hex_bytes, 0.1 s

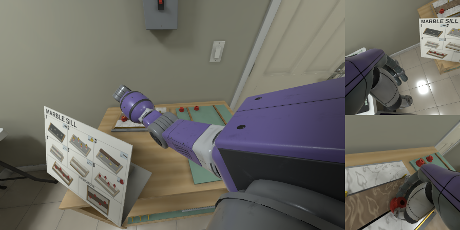R -150 480 538, -1 100 0, 81 1 58, 17, tips 15 30 124, 24 62 125, 6 62 125, -10 41 57. L -557 32 18, 14 91 -40, 30 -42 -85, 30, tips 15 -24 125, 23 -69 125, 6 -69 125, -10 -40 66. Base. Head -49 41. Camera 535, 0 66 75, 100 0 0

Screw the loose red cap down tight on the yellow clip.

8008008007F67FE822FB6800800800800800800800800800800800800800800800800800800B0D800800800800800800800800800800800800800800800800800
